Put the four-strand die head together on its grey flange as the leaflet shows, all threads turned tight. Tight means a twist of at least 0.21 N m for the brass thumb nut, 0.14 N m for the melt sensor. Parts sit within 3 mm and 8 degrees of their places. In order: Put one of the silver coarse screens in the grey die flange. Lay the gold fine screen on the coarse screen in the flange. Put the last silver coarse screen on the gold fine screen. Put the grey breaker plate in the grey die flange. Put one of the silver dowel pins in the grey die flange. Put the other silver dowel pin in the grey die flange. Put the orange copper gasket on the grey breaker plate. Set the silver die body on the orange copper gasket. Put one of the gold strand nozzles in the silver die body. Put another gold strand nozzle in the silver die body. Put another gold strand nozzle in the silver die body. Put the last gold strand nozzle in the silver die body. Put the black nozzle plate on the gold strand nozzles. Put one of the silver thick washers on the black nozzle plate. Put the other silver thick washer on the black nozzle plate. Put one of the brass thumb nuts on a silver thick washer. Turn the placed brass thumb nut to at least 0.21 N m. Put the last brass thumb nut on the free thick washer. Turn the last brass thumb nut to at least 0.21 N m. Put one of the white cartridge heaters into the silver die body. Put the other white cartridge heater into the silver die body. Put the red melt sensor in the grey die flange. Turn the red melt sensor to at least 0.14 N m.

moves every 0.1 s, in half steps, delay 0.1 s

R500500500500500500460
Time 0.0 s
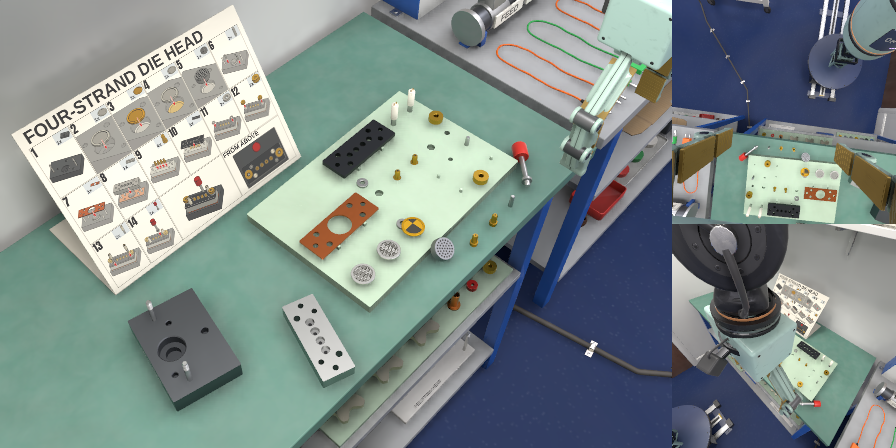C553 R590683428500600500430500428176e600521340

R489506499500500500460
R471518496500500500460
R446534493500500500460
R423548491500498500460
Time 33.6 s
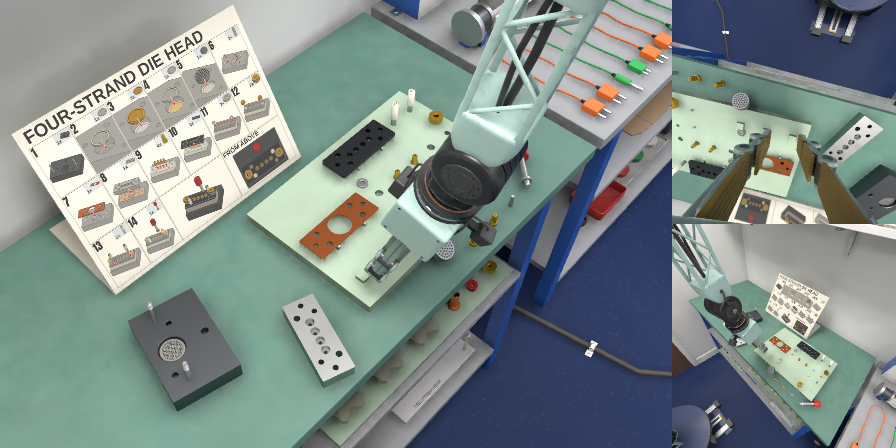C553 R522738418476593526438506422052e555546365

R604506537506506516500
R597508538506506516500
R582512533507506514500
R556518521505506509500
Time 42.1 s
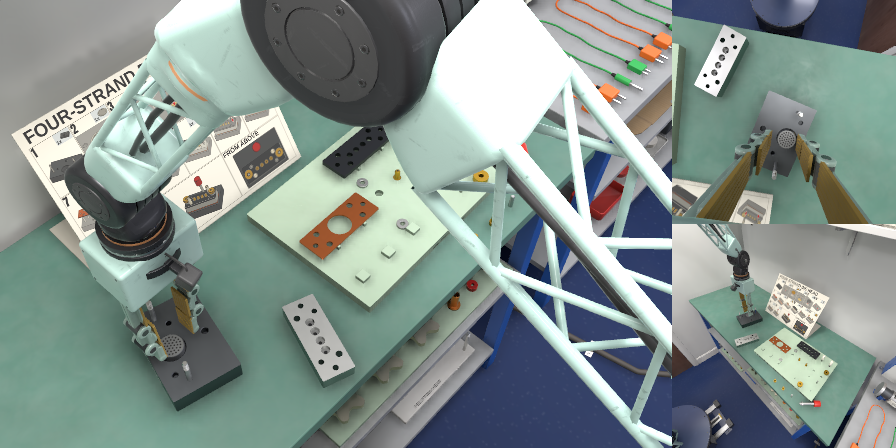C553 R439741386500600500433500426049e502567342

R587490555498498499472
R599496561498498499500
R604498561499498497500
R602498560
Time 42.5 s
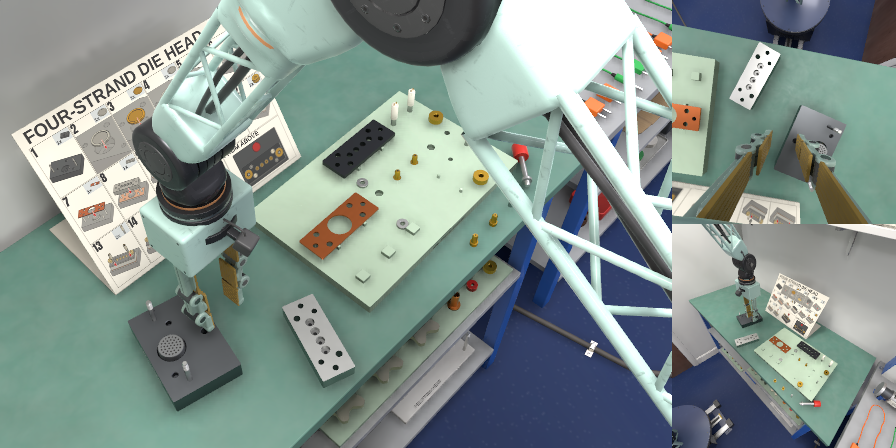C553 R457739397499600499434499425042e513562349

R599498561
R601498562502498496500
R600498564
R601500562501498498500
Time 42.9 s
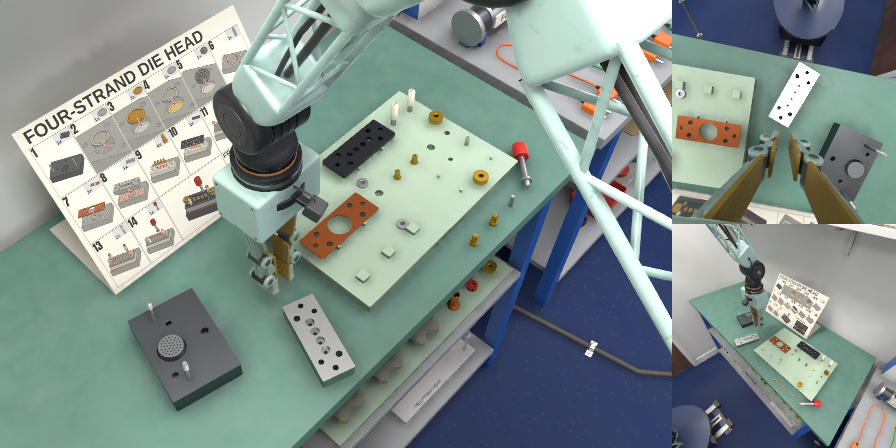C553 R478738410499600500435499424021e525559358

R603498563501498498500
R603496563502498496500
R601498562502498496500
R599498561
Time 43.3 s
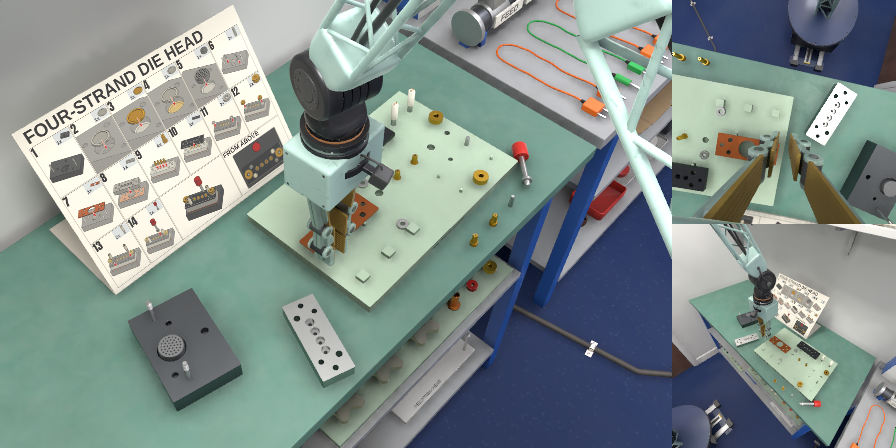C553 R499738423499600500436499423021e538557367

R601498562502498496500
R601498562
R600498564502498496500
R600498564
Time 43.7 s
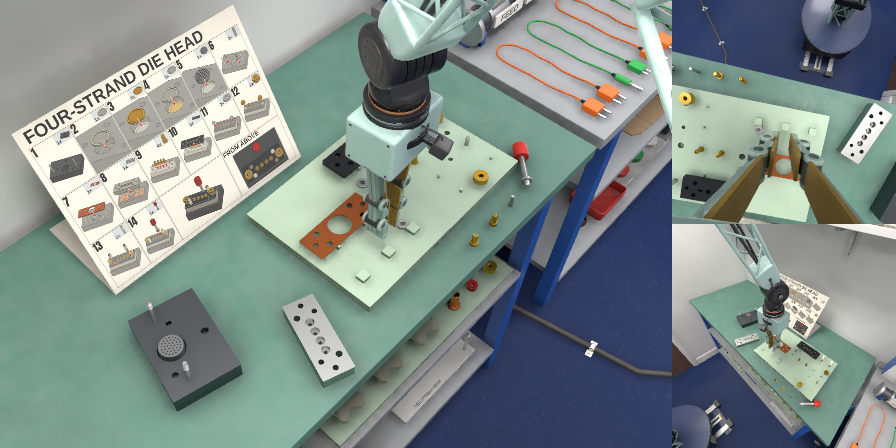C553 R520737436499600499437499422021e551556375

R599498561502498496500
R601500562
R601498562502498496500
R601498562
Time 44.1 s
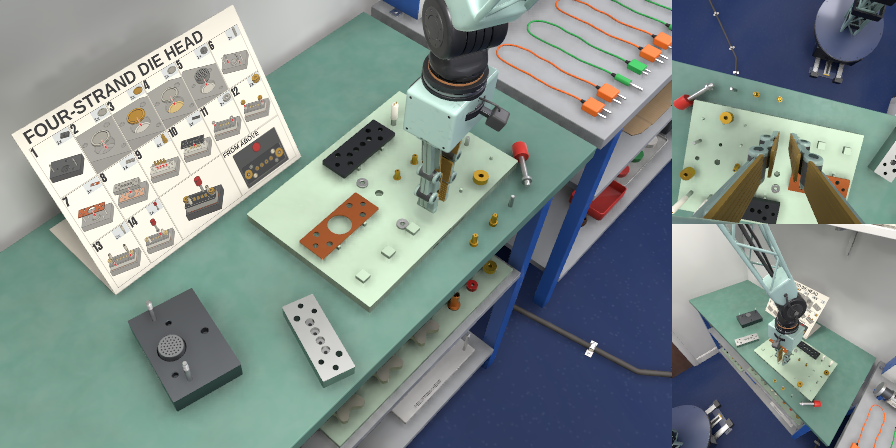C553 R541737448499600499438499421021e565558382

R599498561501498498500
R594502559
R584506552503498497500
R560512537
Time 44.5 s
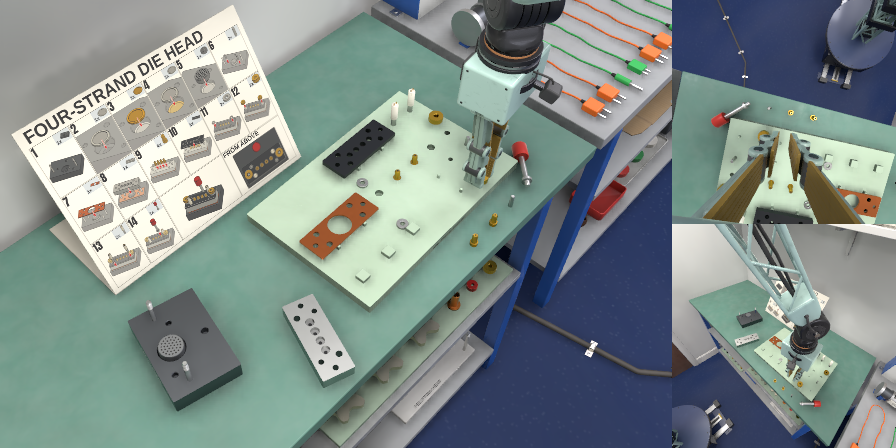C553 R561737461499600499439498420021e578560389

R537514524
R519516511
R509514504
R502510501
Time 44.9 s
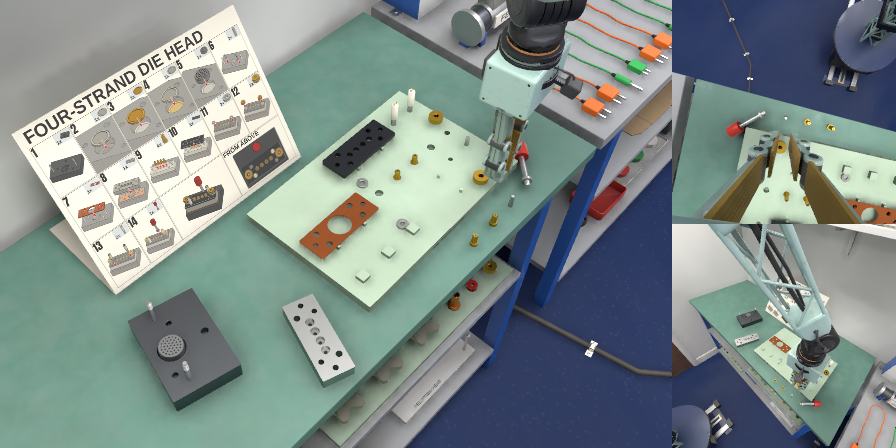C553 R568740465499600500440499420021e584563393

hold
R498504499
hold
hold
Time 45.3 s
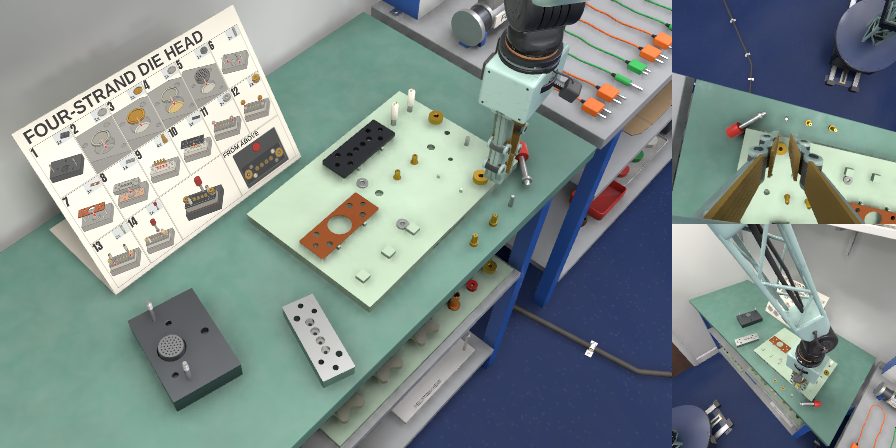C553 R568741465500600500440500420021e583564393

hold
R513506491
R526516481
R537526473
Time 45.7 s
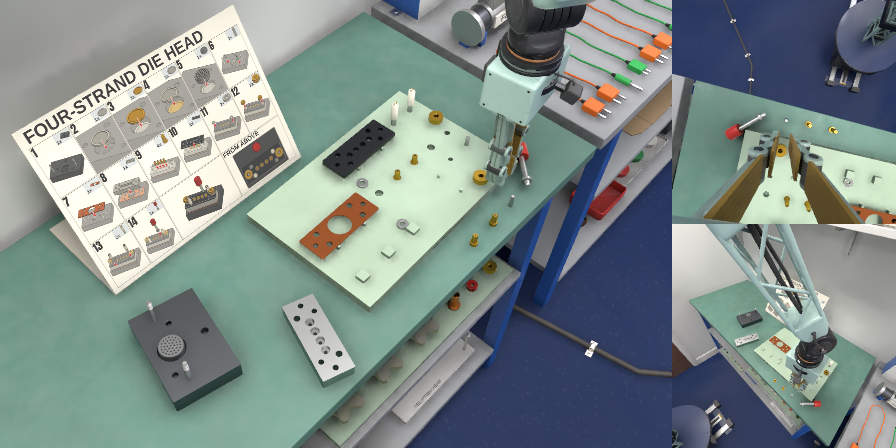C553 R570742464500600500440500420021e583564393

R538530471
R529532476
R517528488
R503522497
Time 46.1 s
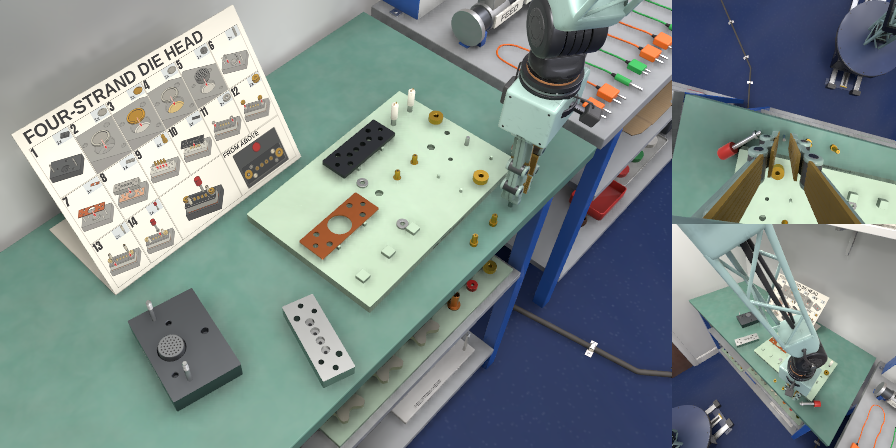C553 R576748459500600501440500420021e587564394

R500514500
R500510500
R500508500
hold
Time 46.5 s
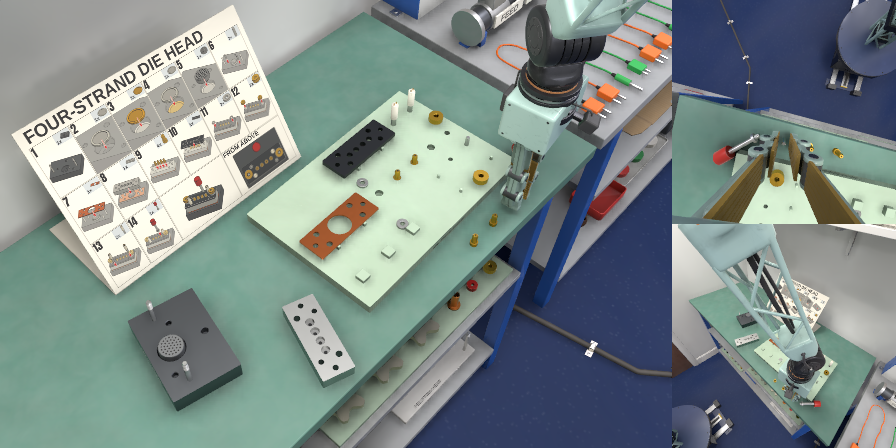C553 R577751459500600500440500420021e587566396

hold
R500500500500500500480
hold
hold
hold
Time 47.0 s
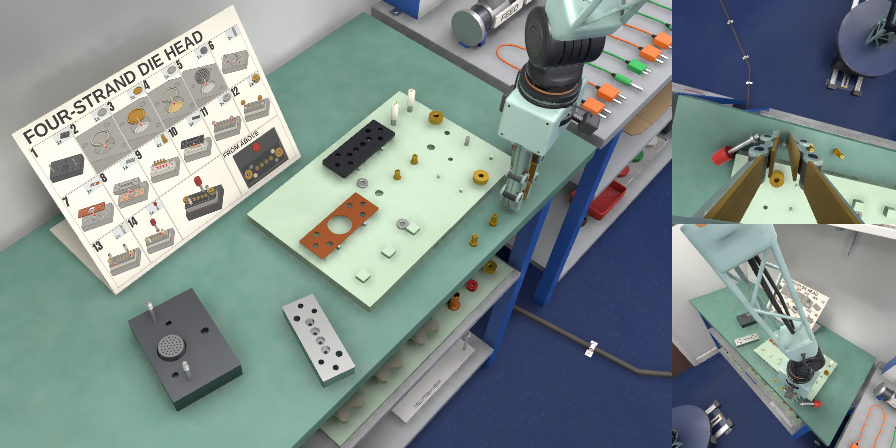C553 R577751459500600500440500420014e587567396

hold
hold
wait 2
R498478499
R491458496
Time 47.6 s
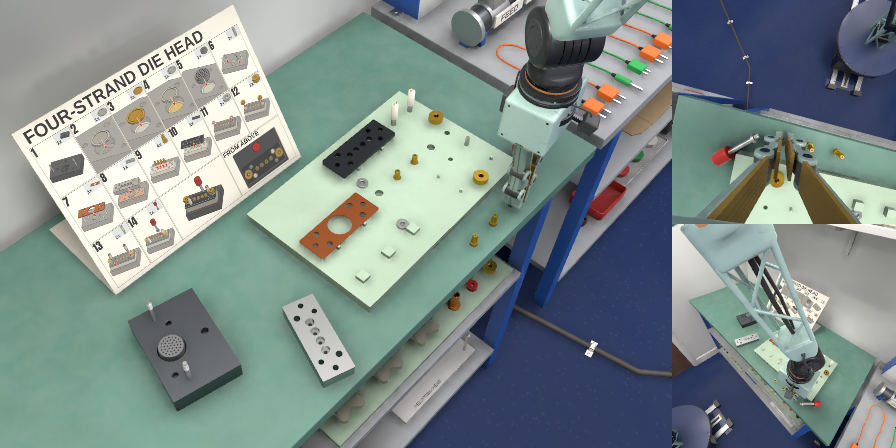C553 R577751459500600500440500420007e587567396

R467444485500498500500
R439450474498496499500
R414464462498494499500
R401478457498492499500
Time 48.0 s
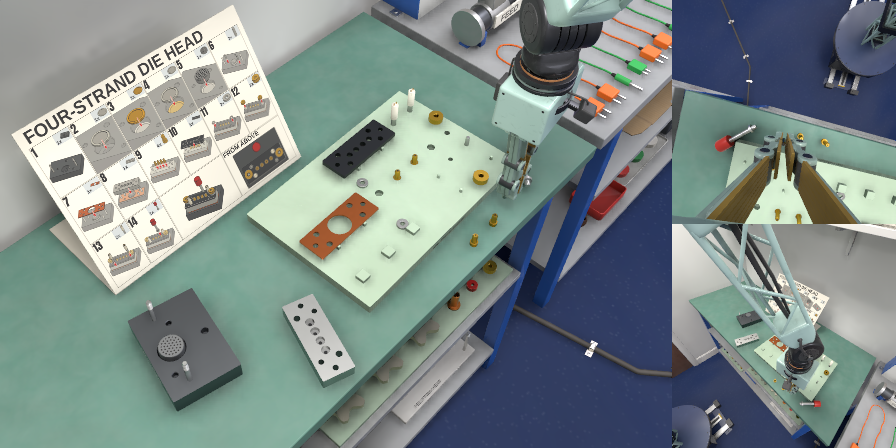C553 R570742456500600501441501419007e584560390

R395492451497492501500
R393494451497492501500
R392496452498492504500
R392496452498492504500
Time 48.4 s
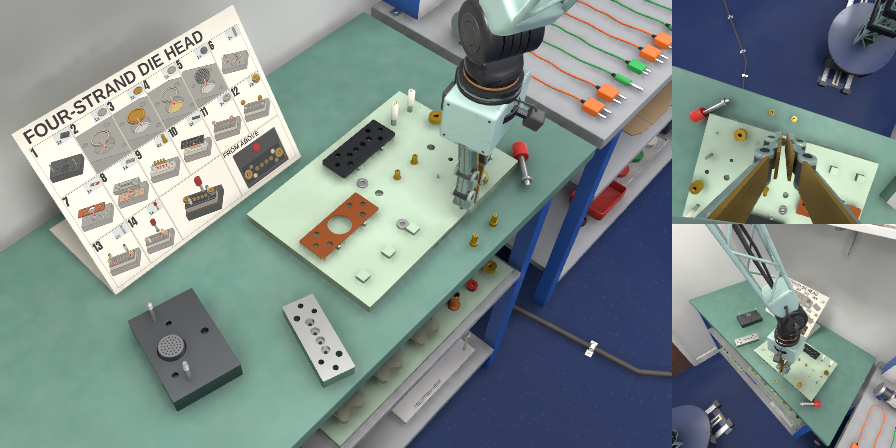C553 R549739447502600501445501416007e570557383

R393498451498492504500
R393498451498492504500
R394498453498492504500
R394496453498492504500
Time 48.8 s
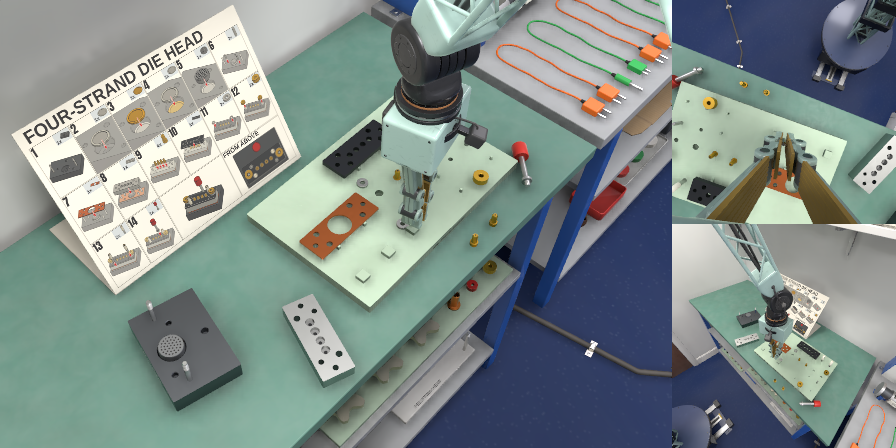C553 R527738437501600501450502413007e556556376

R393498451497494503500
R393498451498494504500
R392498452498492504500
R392496452498492504500
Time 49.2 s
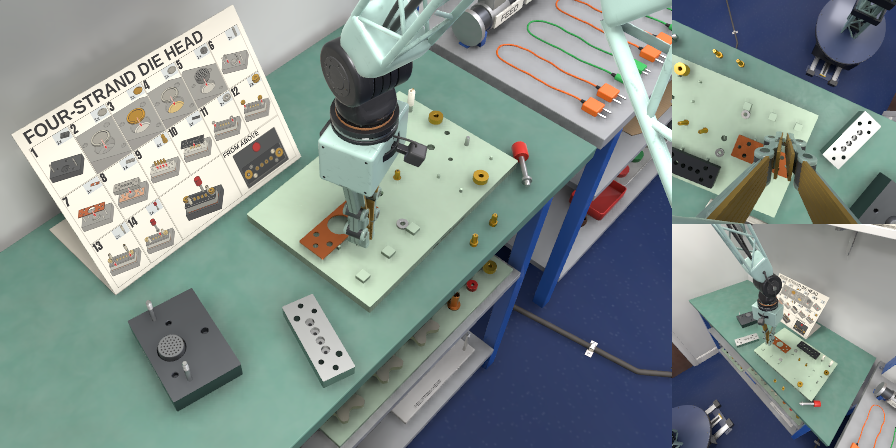C553 R505738427501600500454501411007e542557369

R394498453498492504500
R391498454498492504500
R392496452498492504500
R392498452499492502500
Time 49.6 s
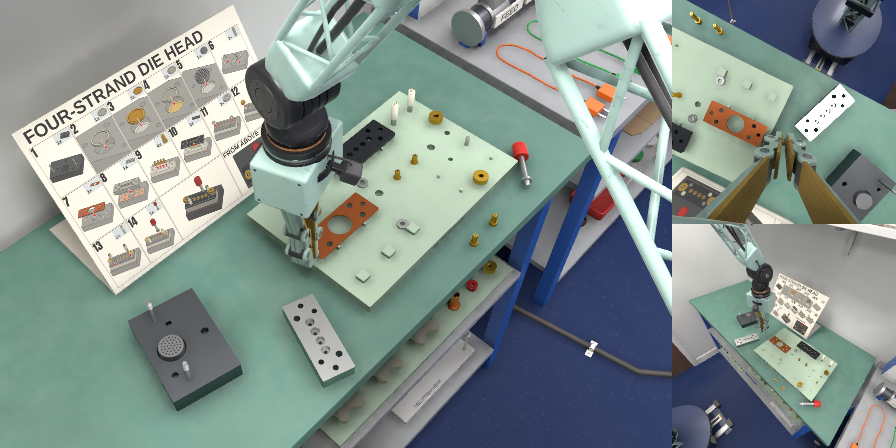C553 R483737417501600500460501409007e529559362

R394498453499492502500
R392498452500492504500
R392496452500492504500
R394498453500492504500
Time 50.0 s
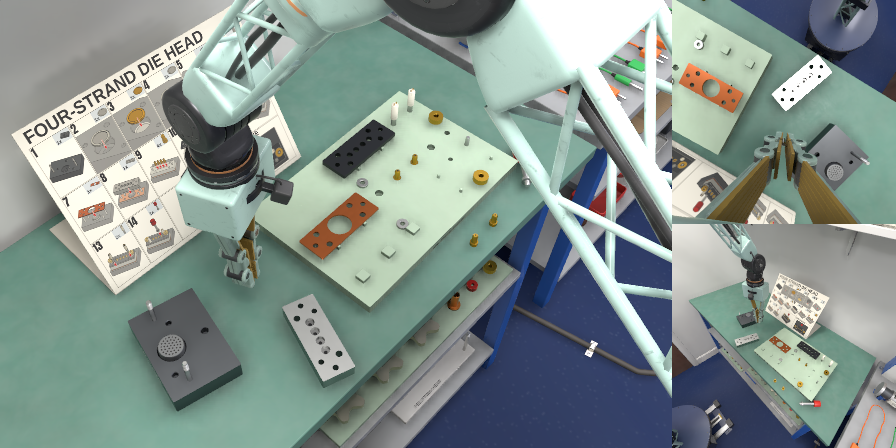C553 R461736407502600500465501406007e517563354

R401502457498494504500
R414506462498494504500
R437510473
R460516482
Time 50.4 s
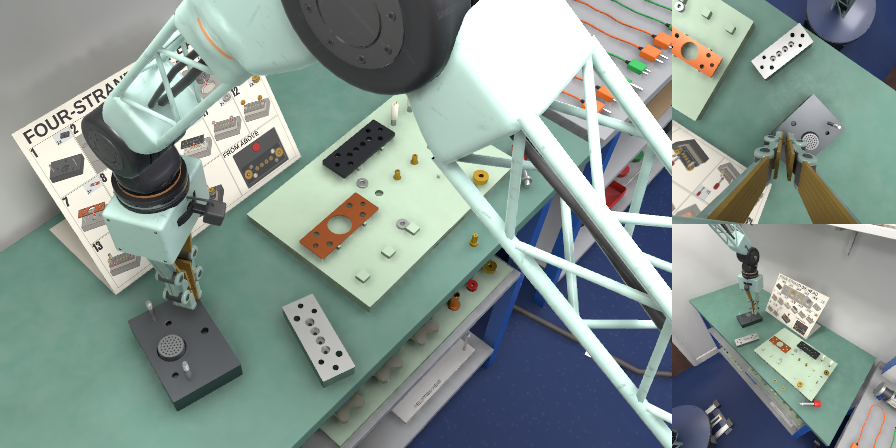C553 R441736398501600500469501405007e506568348

R482516492498498504500
R492514498
R497510501
hold
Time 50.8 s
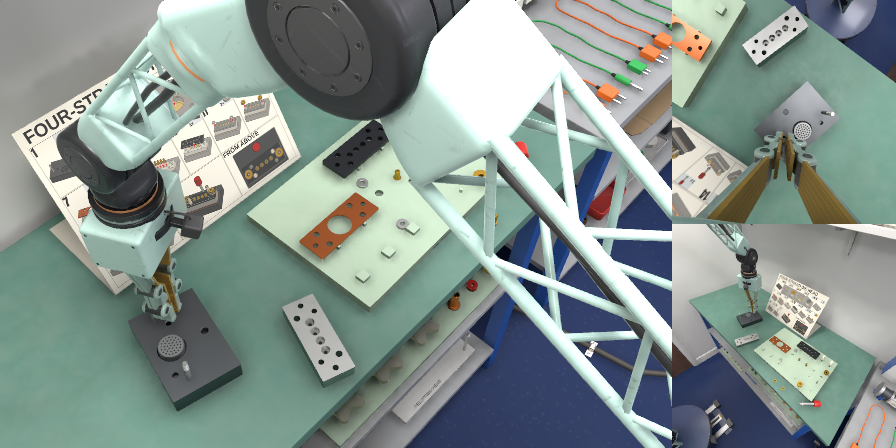C553 R435739396500600500471500404007e502571347

hold
R502500501
hold
hold
R500510500
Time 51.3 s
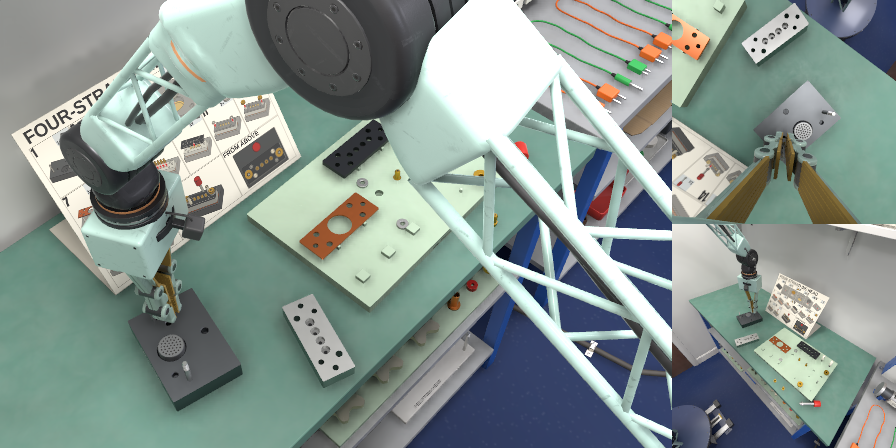C553 R435740396500600500471500404007e502571347

R500518500
R500520500502500501500
R500514500
R500510500
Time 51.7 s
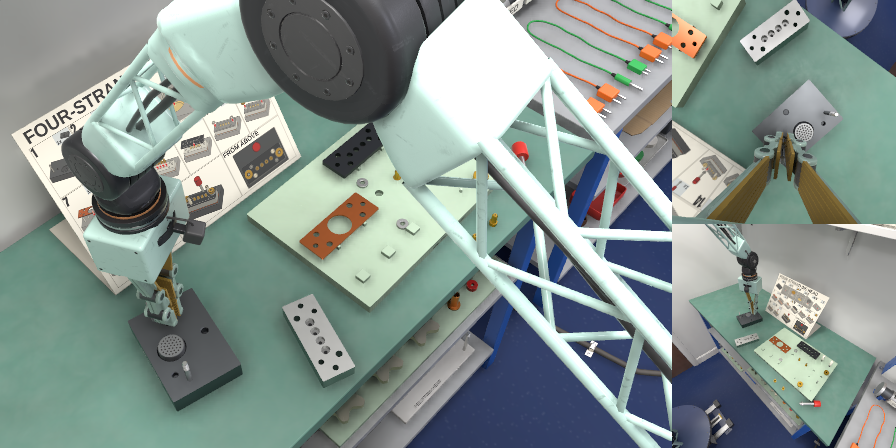C553 R435743396500600499471500404007e501573348

R500512500
R500510500
R500508500
hold
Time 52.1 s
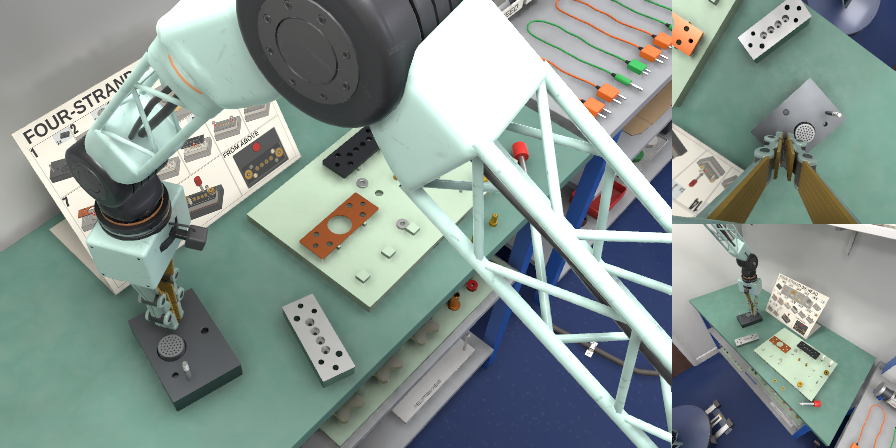C553 R435745396500600500471500404007e501574348

hold
hold
R500500500500500500510
R500500500500500500509
hold
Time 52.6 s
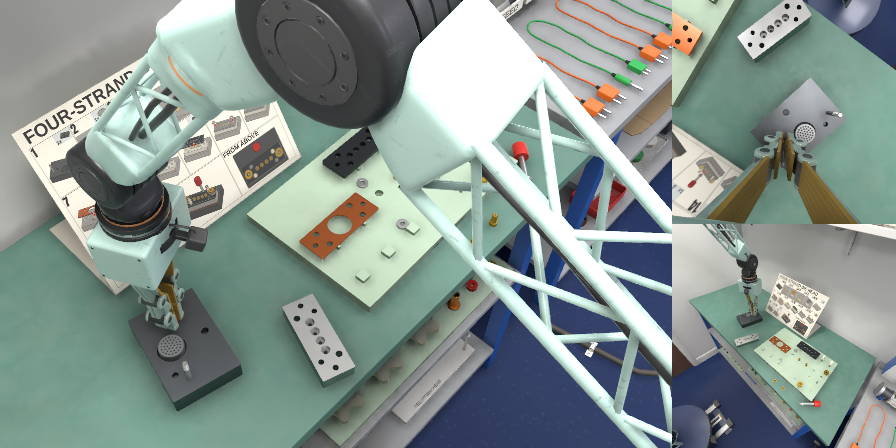C553 R435745396500600500471500404007e501574348

hold
hold
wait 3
R500484500
R504468502
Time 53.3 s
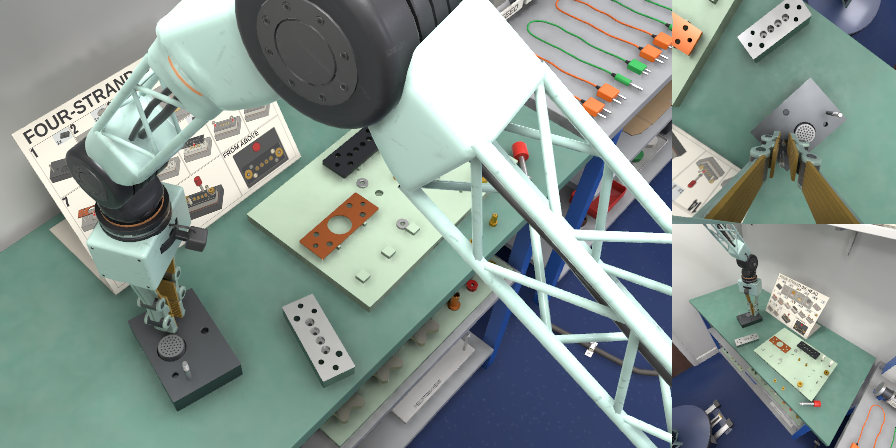C553 R435745396500600500471500404016e501574348

R516462514
R534474531
R558488551
R575492566498500499504
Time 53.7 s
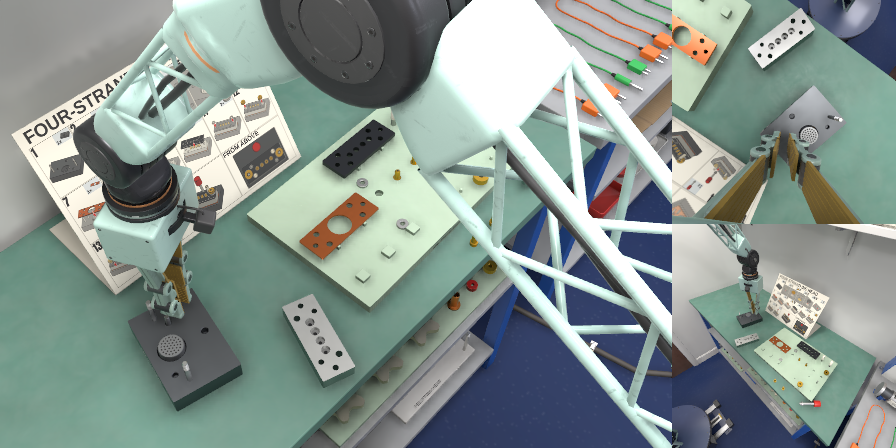C553 R440739400499600501471500404016e504570349

R584494576
R587496580
R589496579
R590496577
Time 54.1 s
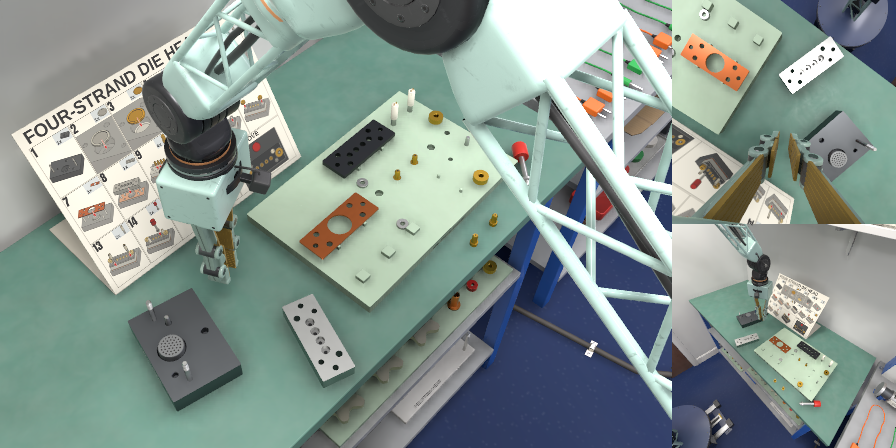C553 R457738415499600499471499404020e515568358

R587496578
R587498578
R587496578
R587496578
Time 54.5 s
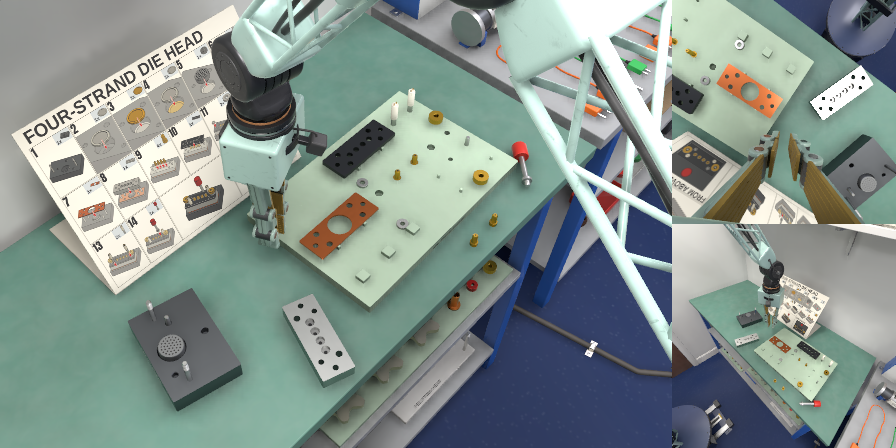C553 R475737431499600499471499404020e526567368

R587496578
R587498578
R589496579
R587496578
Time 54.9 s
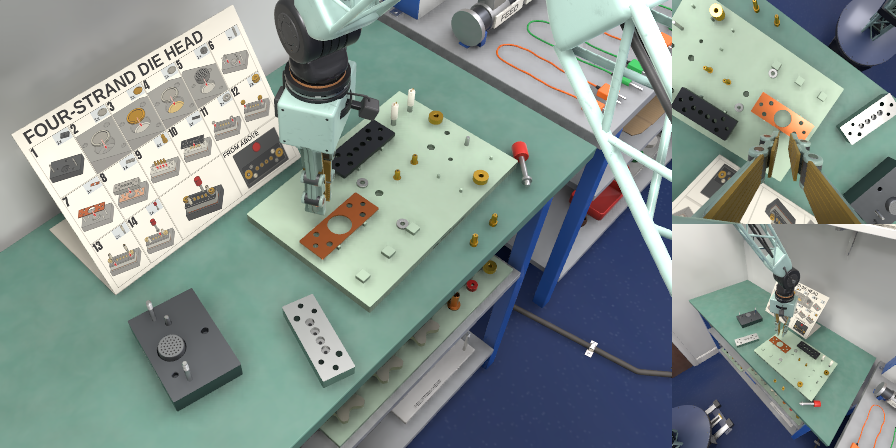C553 R493736447499600499471499404020e538567377

R587496578
R587496578
R587496580
R587496578
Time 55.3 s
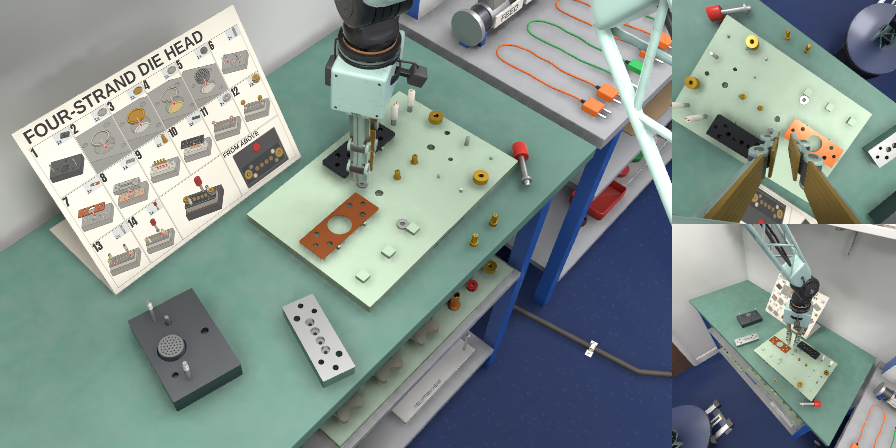C553 R511735463499600499471498404020e549570386

R587498578
R587498578
R587496578
R587496578
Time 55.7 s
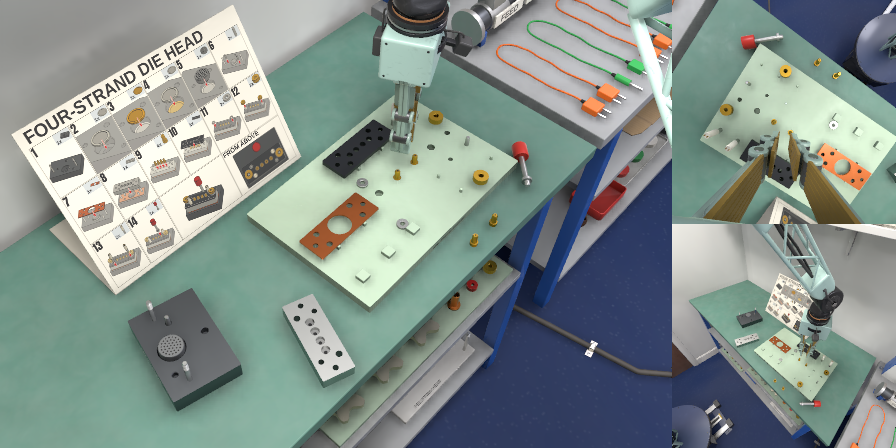C553 R529735479499600499471498404020e561574394

R581500573
R572504564
R552510546
R533516528
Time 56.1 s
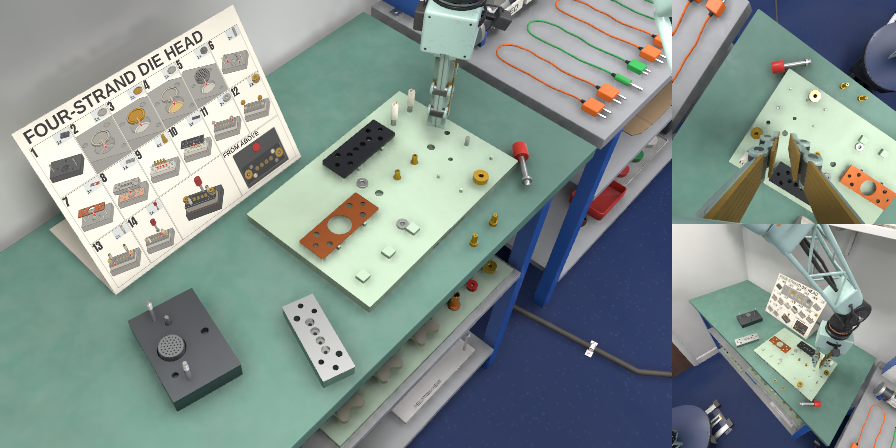C553 R546735493499600498471498404020e571579402

R515518516
R506512507503500497500
R501508503
R500506500
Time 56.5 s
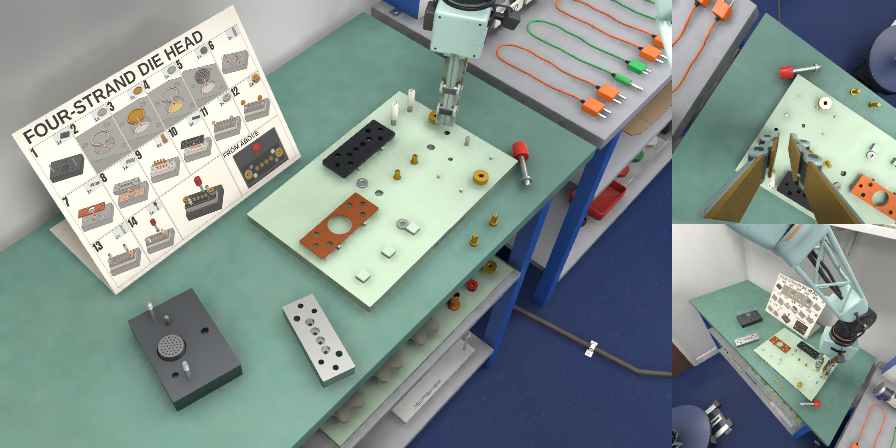C553 R549738496500600499471499404020e573583405

hold
hold
hold
hold
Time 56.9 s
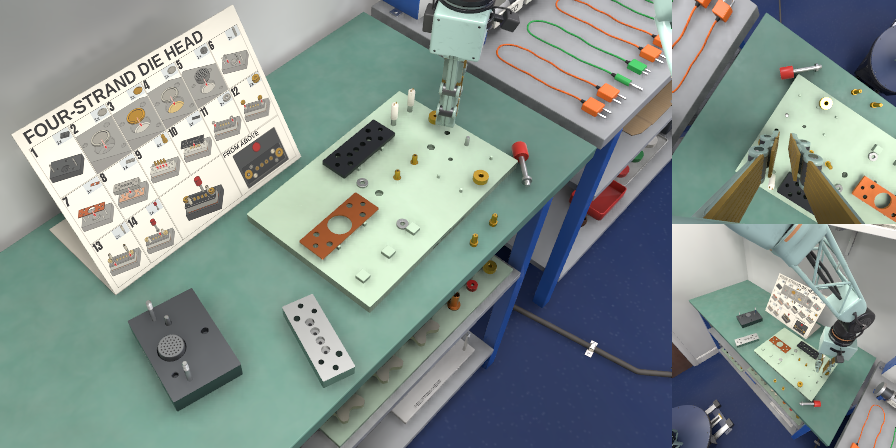C553 R549738496500600500471500404020e573583405

R513508495
R528518491
R543528487
R546532486
R536530488
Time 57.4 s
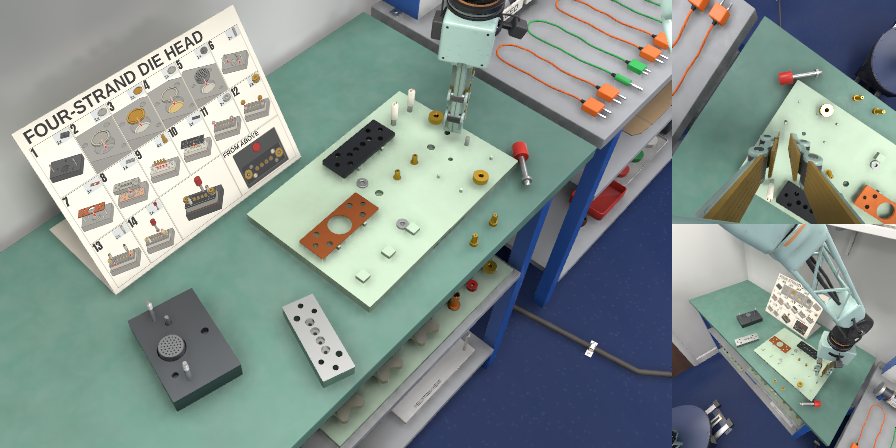C553 R554742495500600500471500404020e575583405

R518528495
R505522498
R500518500
R500510500
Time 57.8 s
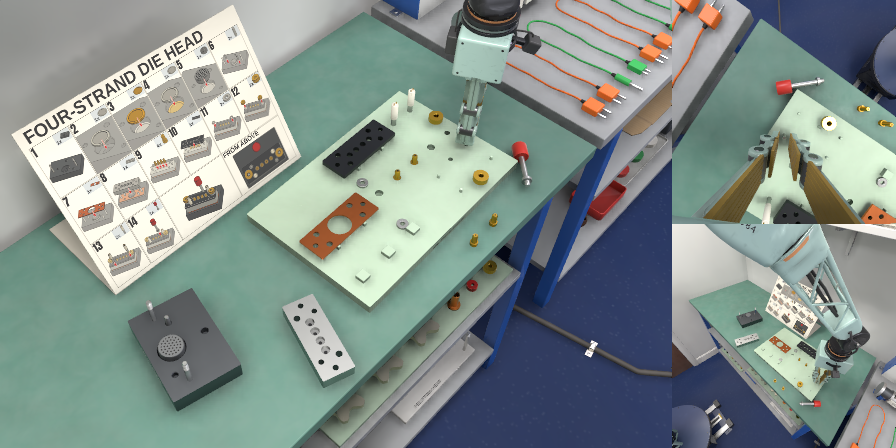C553 R559747493500600500471500404020e578584407

hold
R500502500
R500500500500500500480
hold
